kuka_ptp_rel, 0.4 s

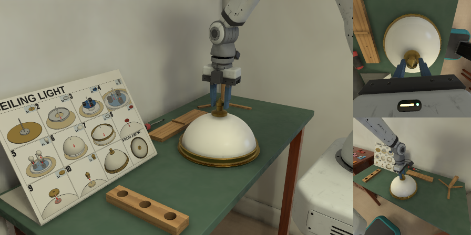R joints 11 26 115 0 38 -110, 524 -88 159, 1 0 -100, -99 -16 -1, 35. Torso joints 516. Base. Camera -10 744 497, 61 -70 -37, -76 -65 -1

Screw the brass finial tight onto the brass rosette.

PTP_REL {A1 -0.05, A2 0.00, A3 -0.04, A4 -0.15, A5 0.22, A6 -41.21}
GRIP(0.0)
